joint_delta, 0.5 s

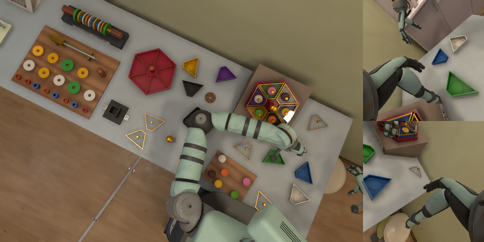R joints 34 109 -20 123 108 -52 32, 476 -334 147, -1 0 -100, 92 39 -1, 81, tips 13 -10 103, 18 89 104, 3 90 105. L joints 91 37 -59 101 105 -77 25, 483 -68 141, 0 0 -100, -20 98 0, 74, tips 13 4 105, 20 -83 105, 6 -83 105. Torso joints 152. Base. Camera 219 320 1279, 15 5 -99, 45 -89 2

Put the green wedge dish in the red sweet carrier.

R500500500500499499501500t500500500 L469462539413738372131499t500500500i500500500m500500499 B500500500
